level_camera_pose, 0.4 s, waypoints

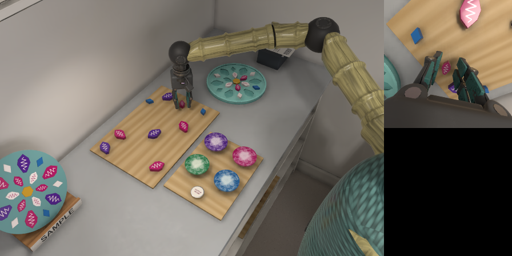R -38 973 1038, 1 100 -1, -99 1 -14, 36. Base. Camera 1823, 0 74 68, 100 0 0
R490743510501600499401501486036 B500500500

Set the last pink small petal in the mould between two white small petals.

R491747510501600499401501486036
